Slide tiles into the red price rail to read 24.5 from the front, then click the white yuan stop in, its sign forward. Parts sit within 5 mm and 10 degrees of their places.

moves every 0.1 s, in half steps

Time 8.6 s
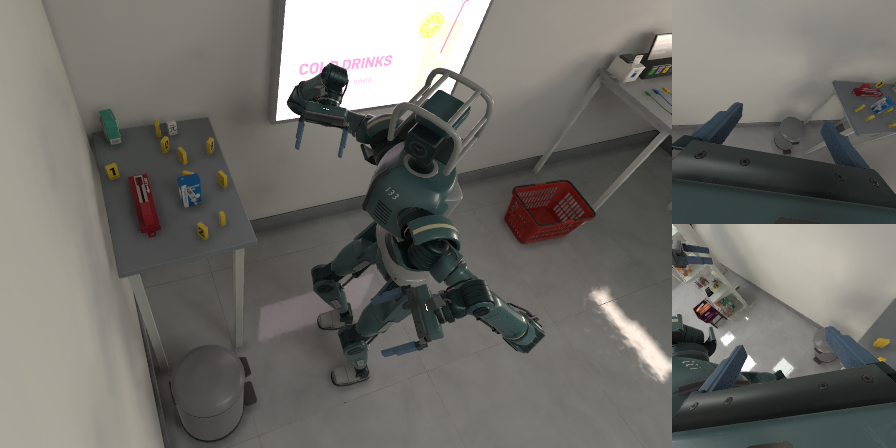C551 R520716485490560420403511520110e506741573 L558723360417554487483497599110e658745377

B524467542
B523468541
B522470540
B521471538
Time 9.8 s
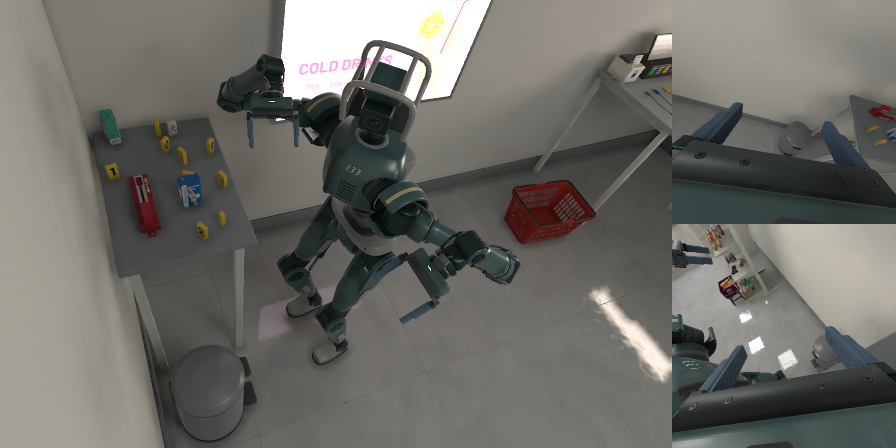C551 R490716485516560421401511489110e450741564 L565723378425554462454497589110e655745424

B512483522
B511484521
B510485519
B509487516
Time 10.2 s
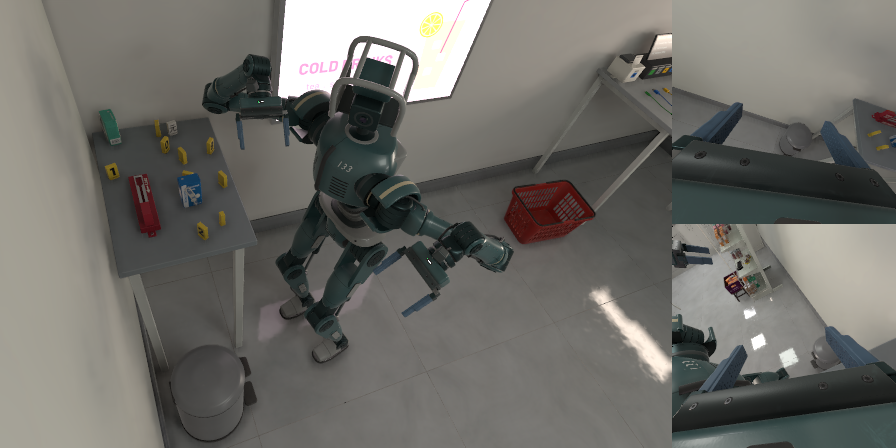C551 R485716483520560422402511482110e439741560 L566724381427554458448497586110e653745434

B507489514
B506491512
B505492510
B505493508
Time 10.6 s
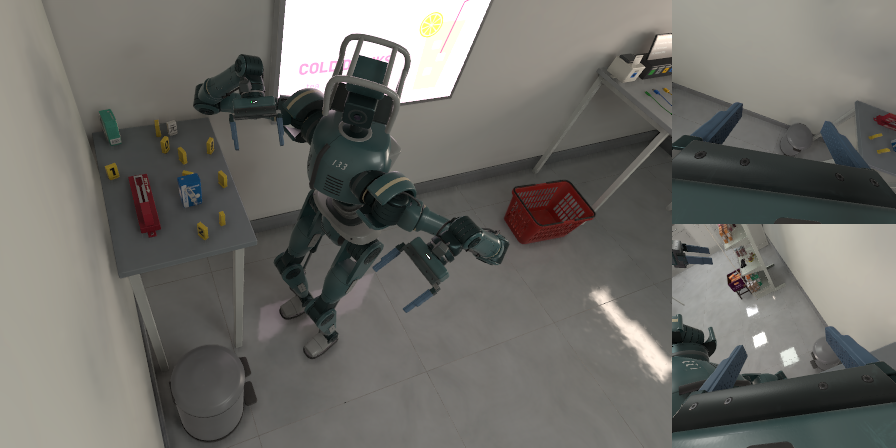C551 R481716483523560423403511479110e433741558 L566724384429554455445497584110e651745439

B503495506
B502497504
hold
hold
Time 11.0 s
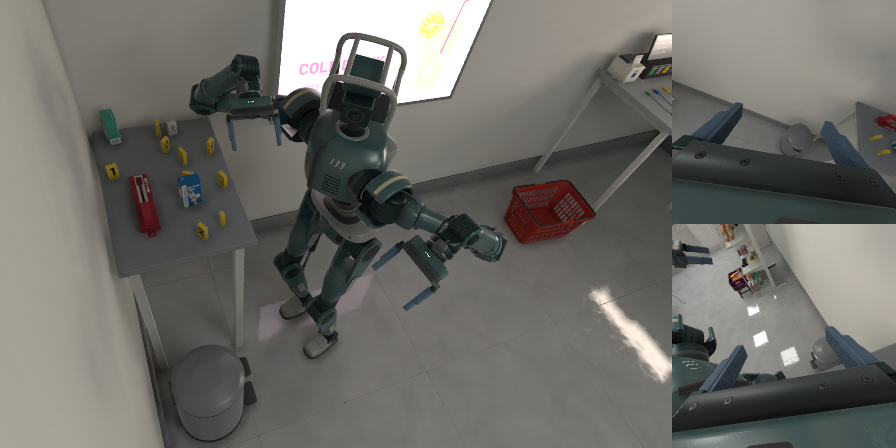C551 R480716482524560423403511478110e431741557 L566724384429554454444497583110e651745441

hold
hold
R487526500504496501460
R475554499507490504460
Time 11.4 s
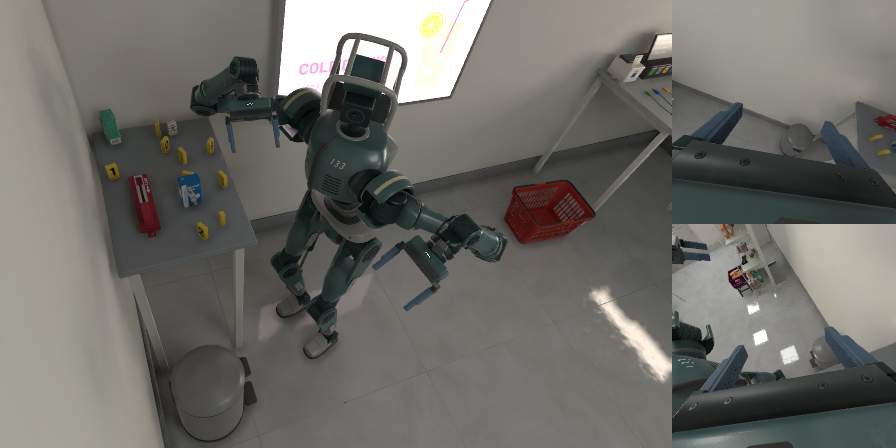C551 R479720482525561425404510476104e431743558 L566724384429554454444497583110e651745441

R463578499513486506460
R454592501516482509460
R452602500518478510460
R449606502519476512460
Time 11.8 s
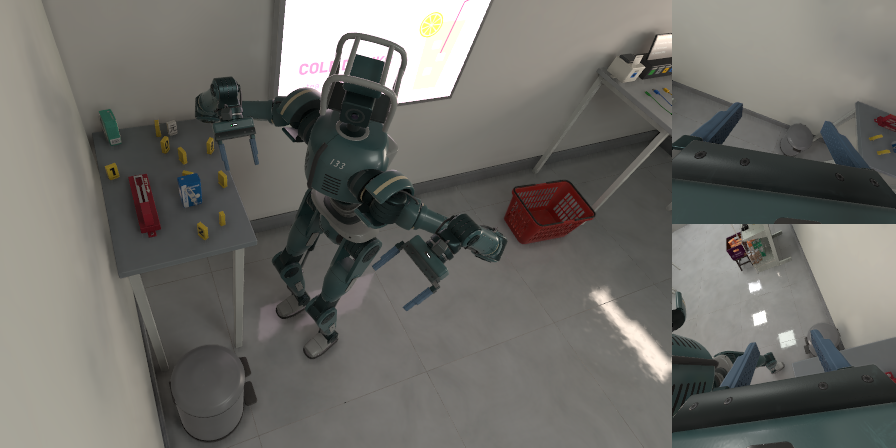C551 R469740482532571437407508463068e432755563 L566724384429554454444497583110e651745441

R448606501521474514462
R448606501522472517500
R449606502522472517500
R447606503520472518500
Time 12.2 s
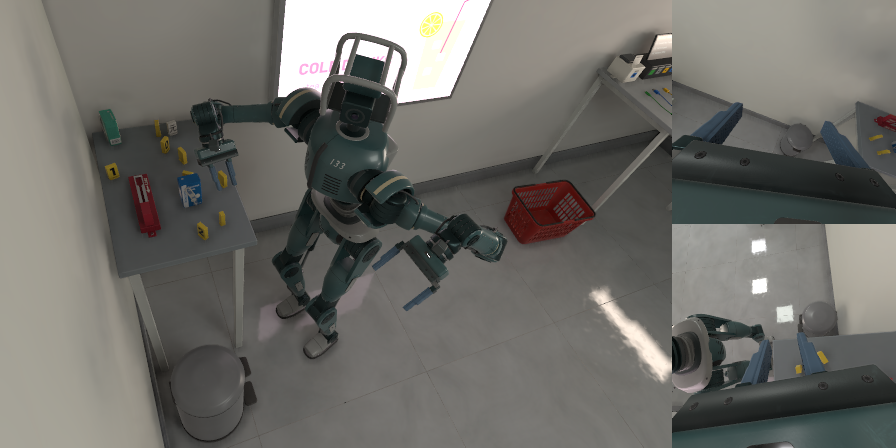C551 R458763483534583456416506446034e434763566 L566724384429554454444497583110e651745441

R447604503519472520500
R445604502517474522500
R446604501517474522500
R446604501515476519500
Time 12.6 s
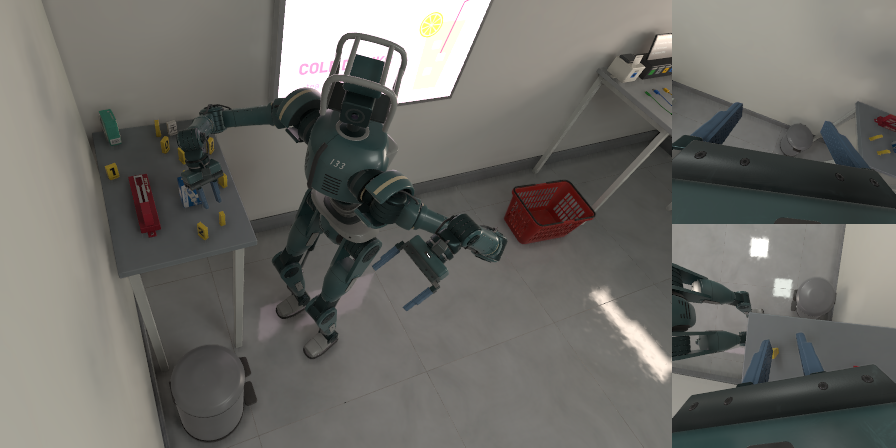C551 R446785483529592473428502431034e436768565 L566724384429554454444497583110e651745441

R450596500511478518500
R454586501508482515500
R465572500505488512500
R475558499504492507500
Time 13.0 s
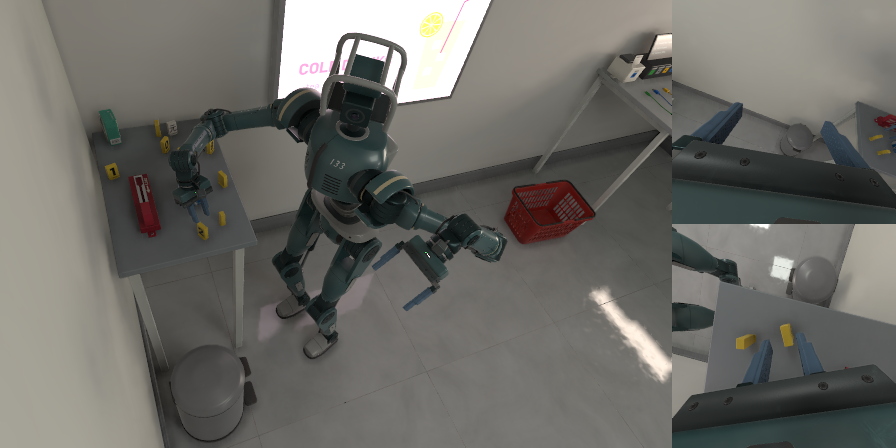C551 R437803483523596482436500423034e437771564 L566724384429554454444497583110e651745441

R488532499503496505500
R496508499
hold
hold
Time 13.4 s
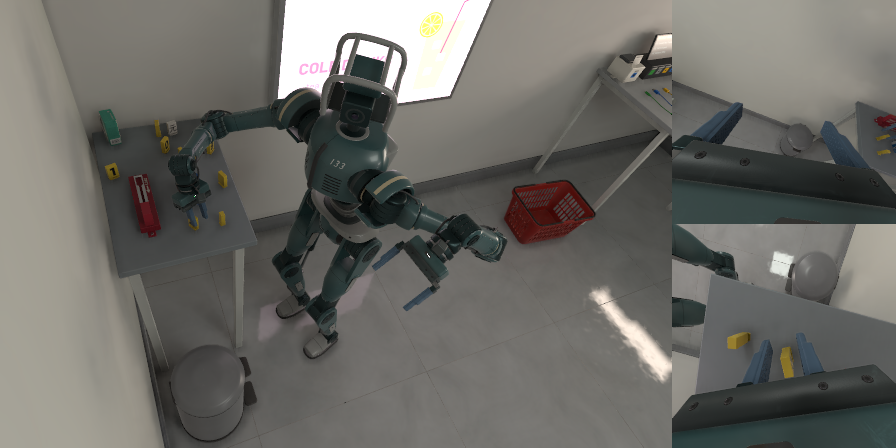C551 R436805483521596483437500422034e438772564 L566724384429554454444497583110e651745441

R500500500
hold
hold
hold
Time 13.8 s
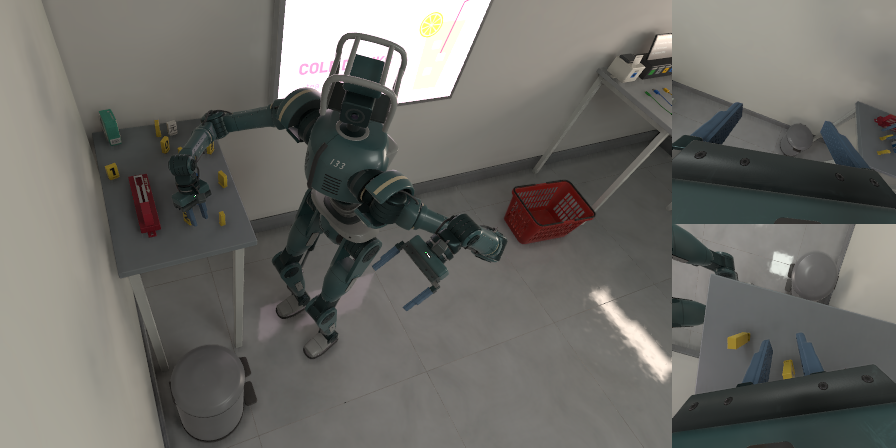C551 R436805483521596483437500422034e438772564 L566724384429554454444497583110e651745441

R495498503500526500500
R490498505500554500500
R488498507498566499500e509512526
R488498505498568499500
